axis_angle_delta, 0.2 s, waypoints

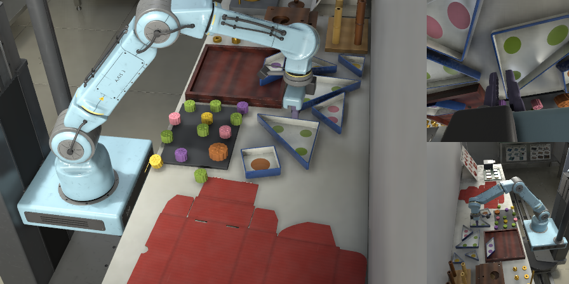R 615 117 51, 0 0 -100, -8 -100 0, 13. Camera 694 -1077 942, -19 75 -64, 98 20 -6

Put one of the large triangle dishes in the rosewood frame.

position: 0.5 -0.1 -1.5
